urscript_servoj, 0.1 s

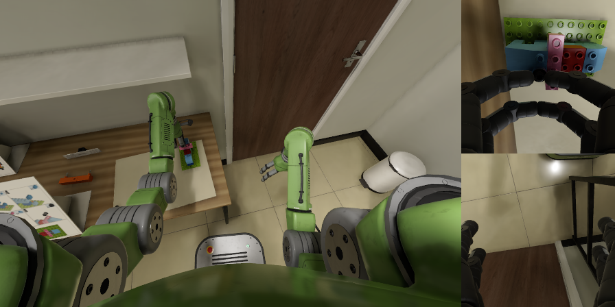R joints 9 -36 65 84 59 -147 -40, 388 -246 102, 0 0 -100, 0 100 0, 126, tips 18 -74 147, 18 74 147, -18 74 147, -18 -74 147. L joints 1 30 7 73 124 143 134, 596 203 101, 0 0 -100, -98 -18 0, 9, tips 19 13 132, 18 -12 131, -18 -6 130, -18 6 130. Torso joints 712. Base. Camera 101 -6 784, 52 -5 -86, -9 -100 0
servoj([0.1571, -0.6277, 1.1268, 1.4600, 1.0352, -2.5648, -0.6931]) # right
rq_move(0) # right
set_thumb([0.018, -0.074, 0.147]) # right
set_index([0.018, 0.074, 0.147]) # right
set_middle([-0.018, 0.074, 0.147]) # right
set_ring([-0.018, -0.074, 0.147]) # right
servoj([0.0117, 0.5238, 0.1296, 1.2725, 2.1676, 2.4903, 2.3393]) # left
rq_move(236) # left
set_thumb([0.019, 0.013, 0.132]) # left
set_index([0.018, -0.012, 0.131]) # left
set_middle([-0.018, -0.006, 0.130]) # left
set_ring([-0.018, 0.006, 0.130]) # left
set_torso([0.712])
set_base([0.000, 0.000, 0.0000])

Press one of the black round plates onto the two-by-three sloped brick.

servoj([0.0143, 0.5212, 0.1221, 1.2743, 2.1813, 2.4730, 2.3496]) # left
rq_move(255) # left
set_thumb([0.019, 0.006, 0.128]) # left
set_index([0.018, -0.001, 0.126]) # left
set_middle([-0.018, 0.002, 0.125]) # left
set_ring([-0.018, -0.002, 0.126]) # left
set_base([0.000, 0.000, 0.0001])
